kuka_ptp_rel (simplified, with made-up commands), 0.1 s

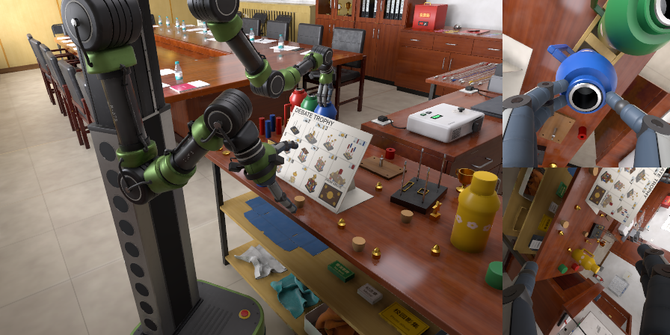R joints 5 -1 135 12 -112 -90, 459 -124 357, 26 76 -60, -29 65 70, 126, tips 0 -75 146, 12 74 147, -12 74 147. L joints 72 31 73 -8 -65 -168, 270 829 225, 0 -1 -100, 13 99 -1, 47, tips 0 33 145, 12 -31 147, -12 -32 147. Torso joints 724. Base. Camera 729 -830 776, -41 79 -46, 90 44 -5

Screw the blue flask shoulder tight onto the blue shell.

L: PTP_REL {A1 -1.13, A2 0.95, A3 -1.59, A4 -7.12, A5 -2.70, A6 11.75}
L: GRIP(53.7)
L: SET_thumb({thumb_x 0.0, thumb_y 2.4, thumb_z 0.0})
L: SET_index({index_x 0.0, index_y -2.8, index_z 0.0})
L: SET_middle({middle_x 0.0, middle_y -2.3, middle_z 0.0})
